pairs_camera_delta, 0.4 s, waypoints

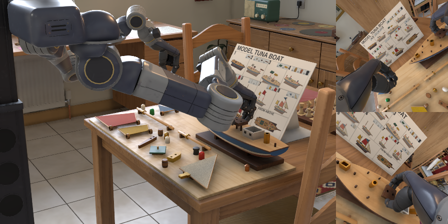R 228 23 1584, 3 95 31, 84 -19 50, 35, tips 15 21 124, 23 71 125, 7 71 125, -10 42 56, -22 41 51. L 4 -129 1747, 0 95 32, -90 14 -40, 0, tips 15 -42 124, 24 -50 125, 6 -50 125, -10 -41 60, -22 -41 55. Base. Camera 651, -1 -95 -32

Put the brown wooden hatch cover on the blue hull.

R: position x=+1 y=+4 z=+1 rotation rx=+0.0 ry=+0.0 rz=+0.0 grip=-15 thumb thumb_x=+1 thumb_y=+18 thumb_z=-4 index index_x=-1 index_y=-9 index_z=-2 middle middle_x=+0 middle_y=-7 middle_z=-2 ring ring_x=+0 ring_y=+0 ring_z=+0 little little_x=+1 little_y=-1 little_z=+0 | L: position x=+0 y=+0 z=+0 rotation rx=+0.1 ry=+0.0 rz=+0.0 grip=+1 thumb thumb_x=+0 thumb_y=-3 thumb_z=-1 index index_x=+0 index_y=+2 index_z=+0 middle middle_x=+0 middle_y=+2 middle_z=+0 ring ring_x=+0 ring_y=+0 ring_z=+0 little little_x=+0 little_y=+0 little_z=+0 | base forward=+0 left=+0 turn_left=+0.0
